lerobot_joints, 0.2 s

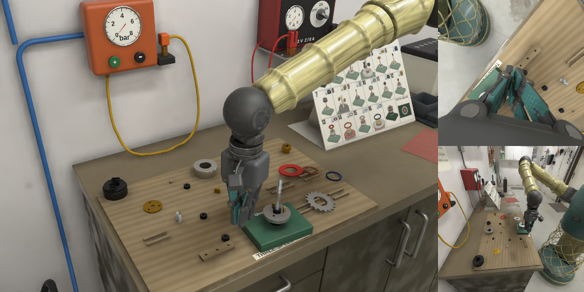R joints 126 37 57 119 -68 -70 -24, 617 -95 110, 0 0 -100, 100 8 0, 4. Torso joints 591. Camera 251 449 654, 53 -68 -51, -78 -62 1
{"j1.pos": 126.0, "j2.pos": 37.2, "j3.pos": 57.4, "j4.pos": 119.5, "j5.pos": -68.4, "j6.pos": -69.5, "j7.pos": -24.5, "grip.pos": 3, "t1.pos": 590.7}

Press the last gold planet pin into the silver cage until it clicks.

{"j1.pos": 126.5, "j2.pos": 40.6, "j3.pos": 57.9, "j4.pos": 121.9, "j5.pos": -69.1, "j6.pos": -71.2, "j7.pos": -33.5, "grip.pos": 0, "t1.pos": 591.0}
